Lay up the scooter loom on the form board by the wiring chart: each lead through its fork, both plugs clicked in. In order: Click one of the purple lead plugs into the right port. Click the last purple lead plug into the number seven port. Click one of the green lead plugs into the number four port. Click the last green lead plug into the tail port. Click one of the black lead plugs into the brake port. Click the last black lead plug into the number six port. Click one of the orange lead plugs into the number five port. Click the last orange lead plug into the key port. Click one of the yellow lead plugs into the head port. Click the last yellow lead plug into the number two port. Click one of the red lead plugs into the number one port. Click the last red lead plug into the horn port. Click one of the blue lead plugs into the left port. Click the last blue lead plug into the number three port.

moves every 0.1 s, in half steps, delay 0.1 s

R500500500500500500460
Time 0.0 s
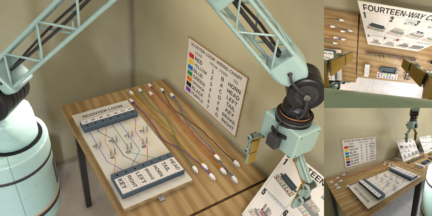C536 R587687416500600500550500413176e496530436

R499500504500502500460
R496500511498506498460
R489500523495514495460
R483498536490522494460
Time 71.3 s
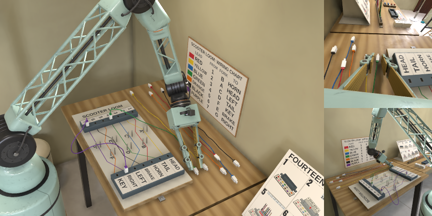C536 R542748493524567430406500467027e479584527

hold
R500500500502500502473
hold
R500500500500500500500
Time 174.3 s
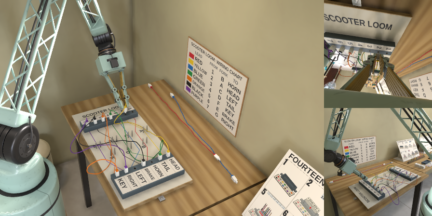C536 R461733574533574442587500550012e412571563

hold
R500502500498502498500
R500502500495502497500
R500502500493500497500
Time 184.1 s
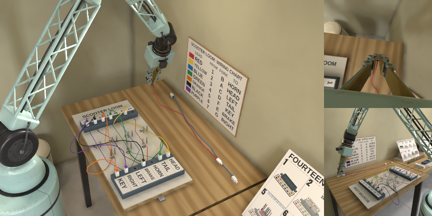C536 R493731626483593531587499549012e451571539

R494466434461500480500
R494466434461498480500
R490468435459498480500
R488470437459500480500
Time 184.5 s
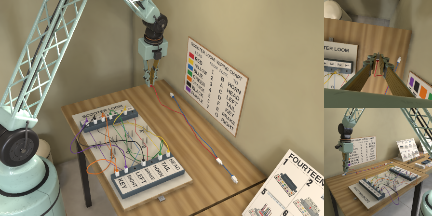C536 R492723612496600508587499549012e439563536

R483476440461500480500
R477480444461500480500
R472484447461500480500
R465490450461500480500
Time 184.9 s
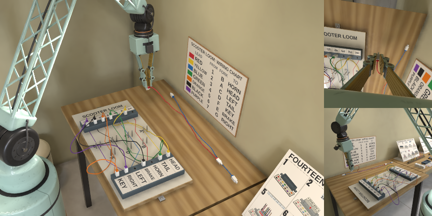C536 R488718600510598484587499549012e430560538

R459496454461500480500
R452502459461500480500
R449506462461500482500
R452510470464502483500
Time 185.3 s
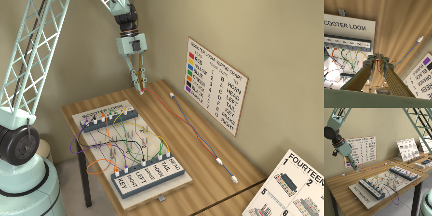C536 R479718591523589461587499549012e421561546

R460512478468502485500
R472512486473502488500
R479514488479500490500
R479530486
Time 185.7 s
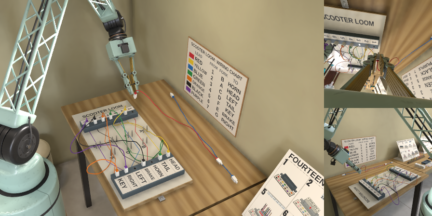C536 R472720586532577444587499549012e416568558

R475546479496500499500
R482554475
R495552477
R506534480
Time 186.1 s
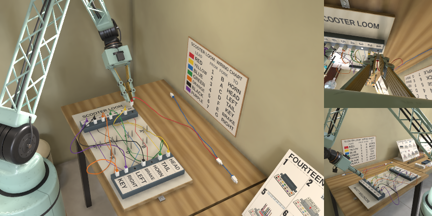C536 R468729582534573441587500549012e415573564

R509514484
R506504489
hold
hold
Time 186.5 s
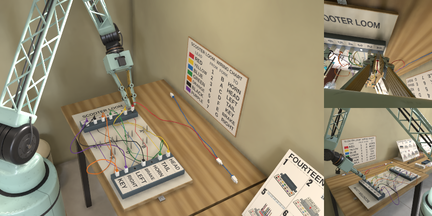C536 R469733579533574442587500549012e417574565

hold
R500500502498500498500
R498500502493500497500
R498502502488500492500
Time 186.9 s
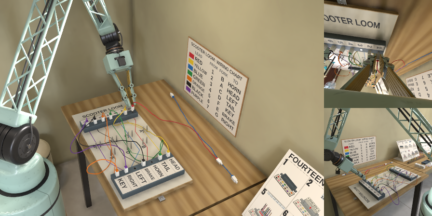C536 R469733579533574441587500549012e417574565

R498504502483500489500
R499504504481500490500
R499502504484500491500
R498502502488498492500
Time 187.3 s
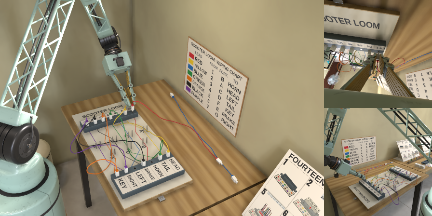C536 R469733580537565433587500549012e416580572

R500502500493498495500
R500504500
R500506500
R500510500
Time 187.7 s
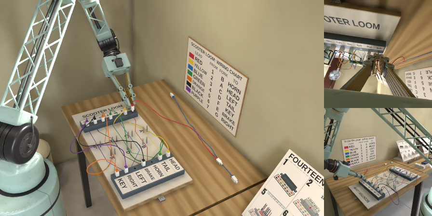C536 R469734580539561431587500550012e415584576

R500514498
R500514498
R500516500
R500518500
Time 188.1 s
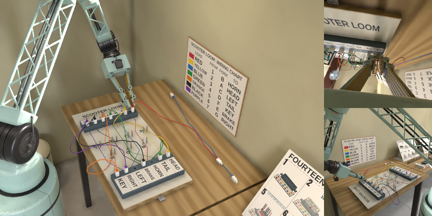C536 R469736580540560431587500550012e415585578

R500518500
R502514498
hold
hold
R502506498
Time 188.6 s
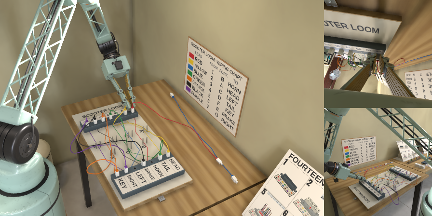C536 R469737580540560430587500550012e416587579

R502502498
R502498498
R500496500
R500496500
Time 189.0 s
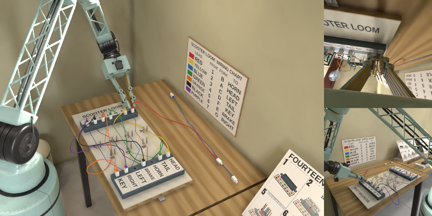C536 R469737580539561431587500550012e416586578

hold
hold
R500496500498500498512
hold
hold
